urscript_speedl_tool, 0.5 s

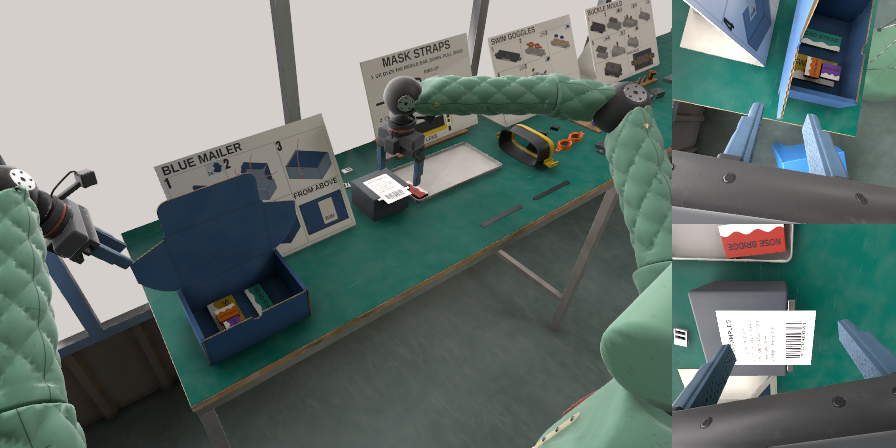R 135 655 976, 0 100 -1, 71 -1 -70, 103. L -413 554 594, 43 86 28, 54 0 -84, 40. Base. Camera 782, -3 64 77, 100 4 0

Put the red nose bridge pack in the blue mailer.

speedl(in_tool([0.117, -0.036, 0.022, 0.01, 0.00, 0.21]), a=5) # right
rq_move(17) # right
speedl(in_tool([0.000, 0.000, 0.000, 0.00, 0.00, 0.00]), a=5) # left
rq_move(162) # left
set_base([0.000, 0.000, 0.000])
